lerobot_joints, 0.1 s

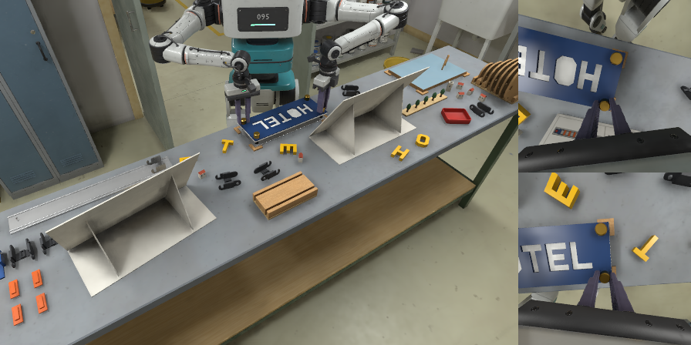R joints 85 29 -91 108 85 -88 -119, 408 -88 56, 0 -1 -100, 31 -95 1, 24. L joints 106 62 -116 131 -92 76 120, 336 245 55, 0 0 -100, -79 62 0, 24. Torso joints 386. Base. Camera 1578 -45 940, -70 1 -71, 2 100 -1
{"right_j1.pos": 85.0, "right_j2.pos": 29.4, "right_j3.pos": -90.9, "right_j4.pos": 107.9, "right_j5.pos": 84.7, "right_j6.pos": -88.5, "right_j7.pos": -119.2, "right_grip.pos": 19, "left_j1.pos": 106.1, "left_j2.pos": 62.2, "left_j3.pos": -116.2, "left_j4.pos": 131.3, "left_j5.pos": -92.2, "left_j6.pos": 76.1, "left_j7.pos": 119.5, "left_grip.pos": 19, "t1.pos": 386.2, "forward.pos": 0.0, "left.pos": 0.0, "turn_left.pos": 0.0}

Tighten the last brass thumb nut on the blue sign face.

{"right_j1.pos": 85.0, "right_j2.pos": 29.5, "right_j3.pos": -90.9, "right_j4.pos": 107.9, "right_j5.pos": 84.7, "right_j6.pos": -88.4, "right_j7.pos": -119.0, "right_grip.pos": 10, "left_j1.pos": 106.2, "left_j2.pos": 62.3, "left_j3.pos": -116.2, "left_j4.pos": 131.5, "left_j5.pos": -92.1, "left_j6.pos": 76.2, "left_j7.pos": 119.3, "left_grip.pos": 10, "t1.pos": 386.2, "forward.pos": 0.0, "left.pos": -0.1, "turn_left.pos": 0.0}
